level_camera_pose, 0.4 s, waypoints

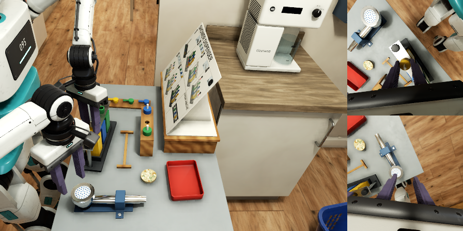R -204 625 433, 0 100 0, -52 0 -85, 50. L -210 671 680, 4 100 -8, -86 8 50, 32. Base. Camera 1638, 7 65 75, 100 -10 0
R449656358500600500448500415050 L448668420504600492414508550032 B500500500

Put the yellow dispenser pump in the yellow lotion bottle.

L448669420500600500406500533022
